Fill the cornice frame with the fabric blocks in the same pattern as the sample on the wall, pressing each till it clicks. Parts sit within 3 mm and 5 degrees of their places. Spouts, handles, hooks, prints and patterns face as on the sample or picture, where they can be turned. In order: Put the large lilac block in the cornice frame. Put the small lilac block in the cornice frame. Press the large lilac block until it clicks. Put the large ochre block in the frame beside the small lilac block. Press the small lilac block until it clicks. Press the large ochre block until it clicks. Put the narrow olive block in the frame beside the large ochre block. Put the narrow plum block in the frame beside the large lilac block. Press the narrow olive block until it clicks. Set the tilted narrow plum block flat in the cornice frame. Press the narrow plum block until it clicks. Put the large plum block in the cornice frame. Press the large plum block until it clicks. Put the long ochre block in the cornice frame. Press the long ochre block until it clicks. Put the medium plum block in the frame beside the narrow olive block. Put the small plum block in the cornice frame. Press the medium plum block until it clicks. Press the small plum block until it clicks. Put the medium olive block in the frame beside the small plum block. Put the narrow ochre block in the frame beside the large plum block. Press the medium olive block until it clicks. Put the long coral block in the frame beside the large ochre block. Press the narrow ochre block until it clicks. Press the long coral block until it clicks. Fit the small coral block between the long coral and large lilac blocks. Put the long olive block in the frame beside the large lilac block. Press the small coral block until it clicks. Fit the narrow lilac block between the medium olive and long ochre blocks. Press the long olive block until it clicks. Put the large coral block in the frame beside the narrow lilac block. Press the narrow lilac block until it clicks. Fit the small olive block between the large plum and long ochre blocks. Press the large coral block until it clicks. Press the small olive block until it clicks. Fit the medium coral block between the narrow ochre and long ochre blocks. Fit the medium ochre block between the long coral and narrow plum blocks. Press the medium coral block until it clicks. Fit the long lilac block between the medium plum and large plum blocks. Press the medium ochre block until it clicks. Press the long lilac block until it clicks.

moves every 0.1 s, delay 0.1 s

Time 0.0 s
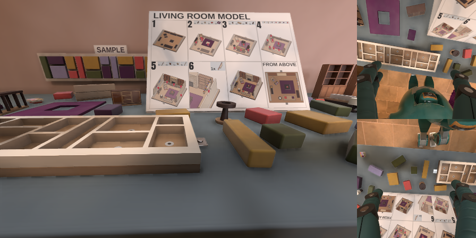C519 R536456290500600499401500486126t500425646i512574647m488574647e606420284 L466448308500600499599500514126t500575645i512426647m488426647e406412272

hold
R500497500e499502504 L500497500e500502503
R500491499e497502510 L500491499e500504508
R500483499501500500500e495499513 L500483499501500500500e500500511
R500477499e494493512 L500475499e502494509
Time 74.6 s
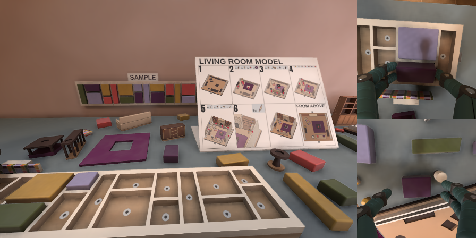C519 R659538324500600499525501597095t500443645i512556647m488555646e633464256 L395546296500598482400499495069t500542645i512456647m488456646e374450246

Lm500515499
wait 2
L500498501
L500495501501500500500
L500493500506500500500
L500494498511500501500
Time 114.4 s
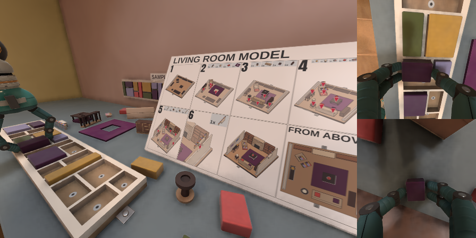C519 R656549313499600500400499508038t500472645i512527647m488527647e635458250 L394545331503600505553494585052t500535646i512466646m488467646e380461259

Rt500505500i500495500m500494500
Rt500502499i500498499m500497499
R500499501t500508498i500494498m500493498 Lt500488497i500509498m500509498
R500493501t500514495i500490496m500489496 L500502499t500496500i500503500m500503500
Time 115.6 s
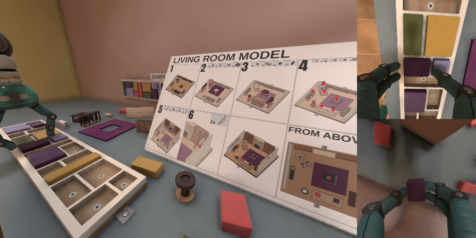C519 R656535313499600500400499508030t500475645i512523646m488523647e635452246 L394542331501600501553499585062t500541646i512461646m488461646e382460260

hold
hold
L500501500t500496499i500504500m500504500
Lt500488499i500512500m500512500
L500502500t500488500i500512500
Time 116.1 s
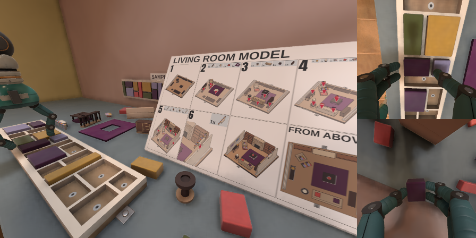C519 R656535313499600500400499508030t500475645i512523646m488523647e635452246 L394542331501600500553500585061t500540646i512461646m488462646e383460261

L500502500t500488500i500512500m500512500
L500502500t500498500i500502500m500501500
L500502500t500493498i500505499m500505499
L500506500t500499500i500501500m500501500
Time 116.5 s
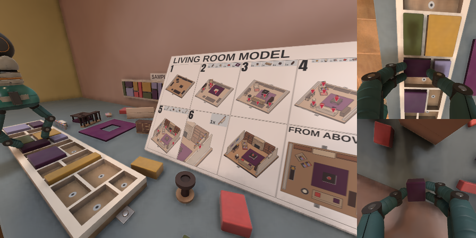C519 R656535313499600500400499508030t500475645i512523646m488523647e635452246 L394543331501600500553500585036t500527645i512474647m488474646e383460261

L500511500t500494499i500505499m500505499
L500512500t500490497i500508498m500508498
L500514500t500486496i500511498m500511498
R499500501 L501514501
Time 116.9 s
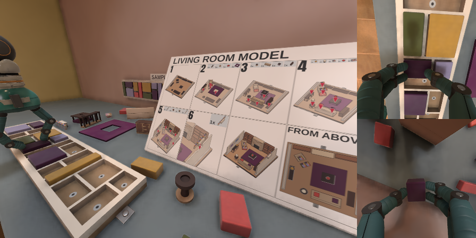C519 R656535313499600500400499508030t500475645i512523646m488523647e635452247 L393545331500600500553500585028t500522644i512477645m488476645e383462262

Lt500493498i500509499m500508499
Lt500510504i500495503m500496503
Li500493504m500494504
Lt500515505i500491505m500493505
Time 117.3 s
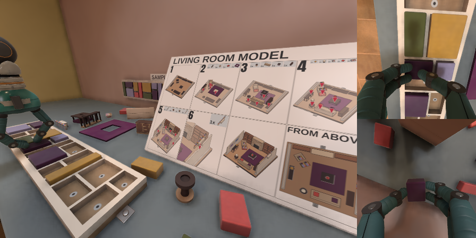C519 R656535313499600500400499508030t500475645i512523646m488523647e635452247 L393545331500600499552501585010t500511641i512485643m488484642e383462262

Lt500514505i500491505m500492505
Lt500513504i500491505m500492505
Lt500511503i500491504
Lt500510503i500491504m500492504
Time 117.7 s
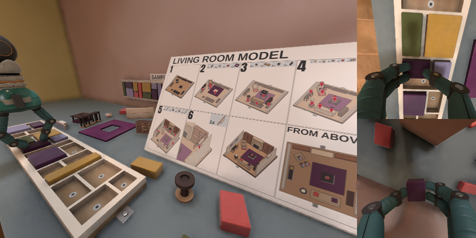C519 R656535313499600500400499508030t500475645i512523646m488523647e635452247 L394544332500600501553499585024t500521645i512480646m488480645e383462262

R499500502 L499502501500500500500t500503501i500491504
Lt500496499i500490504m500492504
R499499501 L498503500t500494499
Lt500495498i500493501
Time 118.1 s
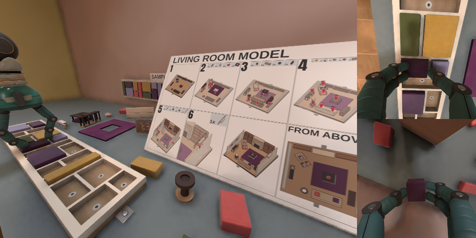C519 R656535313499600500400499508030t500475645i512523646m488523647e635452246 L394543332500600500553500585035t500529647i512477648m488476648e383461262

Lt500497499
Li500495500m500496500
R492494501500498500500 L499495498500498500500t500508500i500488499m500487499
R481486503500496500500 L500483497500494500500t500517500i500478498m500476498
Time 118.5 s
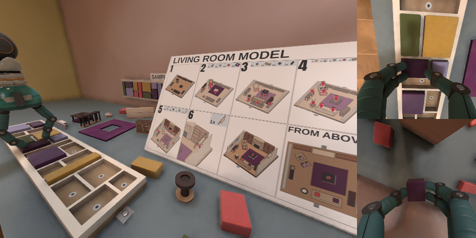C519 R656535313499600500400499508030t500475645i512523646m488523647e635452246 L394543332500600501553499585032t500524645i512473648m488476648e383461262

R467485506500494500500 L506474495500486499500t500524500i500477498m500475498
R453492507499491500500 L514475490500478499500t500526500i500479499m500478499
R445496509500489500500 L523483485499472500500i500488499m500487499
R444498509500489500500 L529491481499468500500
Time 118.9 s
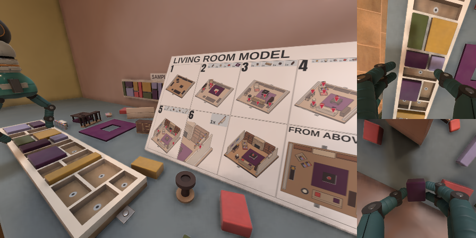C519 R642530315500600500400500498030t500475645i512523646m488523647e635449245 L397534330501600501535499594079t500546646i512450647m488450647e382456259

R450500508500490500500 L529497481499470499500
R457500507500492500500 L525499484499474499500
R465500506500494500500 L515500490499483500500t500501500
R472500505500495501500 L506501496
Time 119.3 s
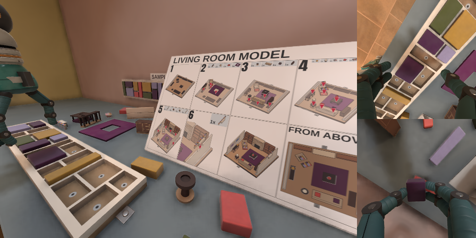C519 R621529318501600500401501484030t500475645i512523646m488523647e634451248 L408532322500600500493500600095t500556646i512444646m488444646e380452256

R483500502499496501500 L501501499
L500501500500500499500
R499501500500500500500
hold
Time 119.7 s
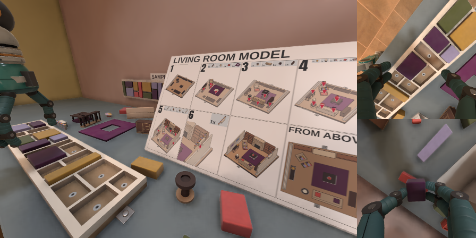C519 R613529320500600499402500478030t500475645i512523646m488523647e634453251 L410532321500600500487500599096t500557646i512444646m488444646e380451256

hold
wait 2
B500499500
B499494500
B497486500
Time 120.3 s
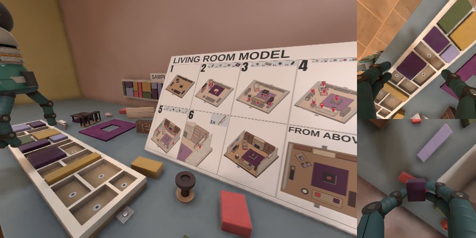C519 R613529320500600500402500479030t500475645i512523646m488523647e634453251 L410532321501600500487500599096t500557646i512444646m488444646e380451256

B495479500
B494473500
B494470500
B494470500
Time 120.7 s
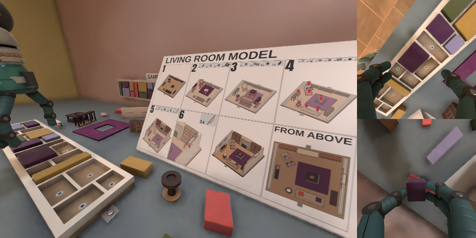C519 R613529320500600500402500479030t500475645i512523646m488523647e636453251 L410532321501600500487500599096t500557646i512444646m488444646e382451256

B494474500
R500500500 B495480500
B497488500
hold
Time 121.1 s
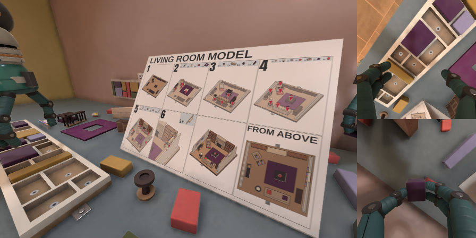C519 R613530320500600500402500479030t500475645i512523646m488523647e633453251 L410532321500600500487500599096t500557646i512444646m488444646e380451256

hold
hold
hold
hold
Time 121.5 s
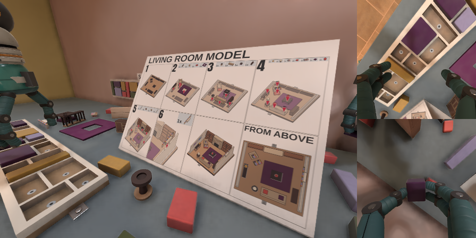C519 R613529320500600500402500479030t500475645i512523646m488523647e634453251 L410532321501600500487500599096t500557646i512444646m488444646e380451256

hold
hold
R499481499
R497463496500499500500
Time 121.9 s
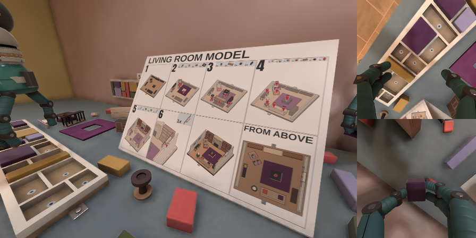C519 R613529320500600500402500479030t500475645i512523646m488523647e634453251 L410532321501600500487500599096t500557646i512444646m488444646e380451256

R487456483500496500500
R475462468500494500500
R466475457500493500500
R461488451500492501500
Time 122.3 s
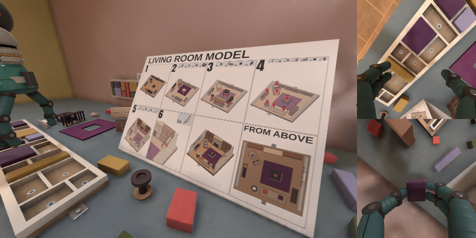C519 R607513312500600500404500474030t500475645i512523646m488523647e634445244 L410532321501600500487500599096t500557646i512444646m488444646e380451256

R456496452499492501500
R451499457499493501500
R444500467499493501500
R439500476500492501500
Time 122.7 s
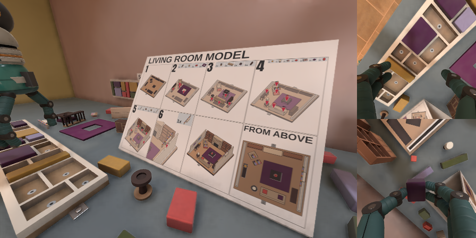C519 R589510293501600500407501463030t500475645i512523646m488523647e633438235 L410532321501600500487500599096t500557646i512444646m488444646e380451256

R435501485500492501500
R433500492499493501500e484543575
R433500498499493501500e467541582
R433500501500493501500
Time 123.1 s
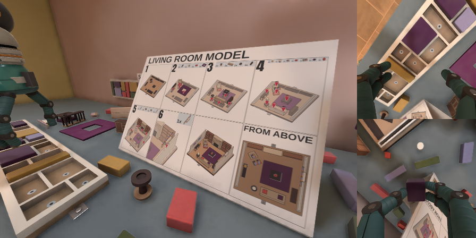C519 R562510285500600500412500453030t500475645i512523646m488523647e631452257 L410532321500600500487500599096t500557646i512444646m488444646e380452256

R433501504500493501500
R434500506500492500500
R434500508499492500500
R434500509500492501500
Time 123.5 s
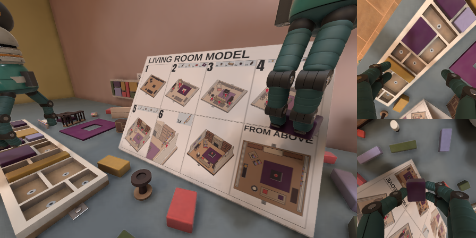C519 R534510287501600500418501443030t500475645i512523646m488523647e607464288 L410532321500600500487500599096t500557646i512444646m488444646e380451256

R434501509500492501500
R435501509500492500500
R435500510501493500500e436497514
R435500510501493501500e438495507
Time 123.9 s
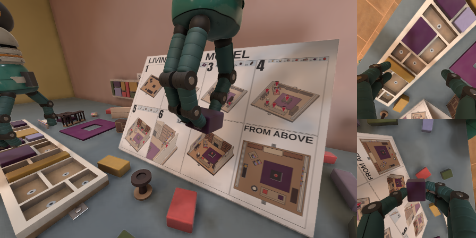C519 R506510291501600499425500434030t500475645i512523646m488523647e577467302 L410532321500600500487500599096t500557646i512444646m488444646e380451256

R435500510501492501500
R436501510500492501500
R436502511500492501500
R437506511501492501500
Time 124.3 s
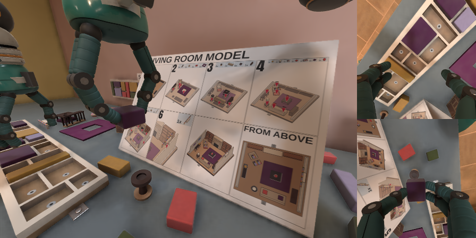C519 R478510296501600499433500426030t500476645i512523646m488523647e550466303 L410532321500600500487500599096t500557646i512444646m488444646e380452256

R446523509501492501500
R459540507501492501500
R475547505501493501500
R487545503500494502500
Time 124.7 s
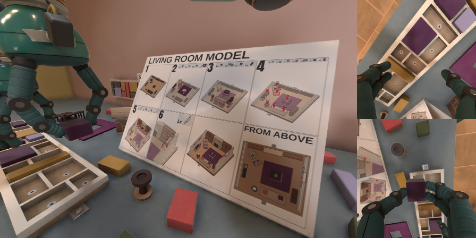C519 R454520300502600500441501419030t500476645i512523646m488523647e528469298 L410532321500600500487500599096t500557646i512444646m488444646e380452256

R495538501500496502500e499518498
R499529501500497501500
R500516500
hold
